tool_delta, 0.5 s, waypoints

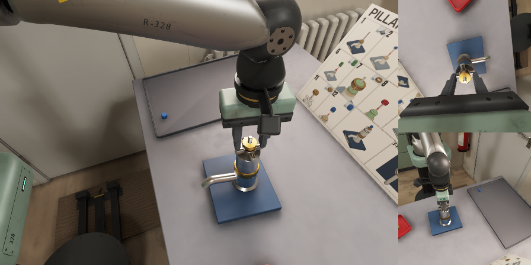R 68 354 268, 0 100 0, -100 0 -7, 38. Base. Camera 530, -7 76 64, 100 9 0

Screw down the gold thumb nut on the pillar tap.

R499500500500500382500 B500500500
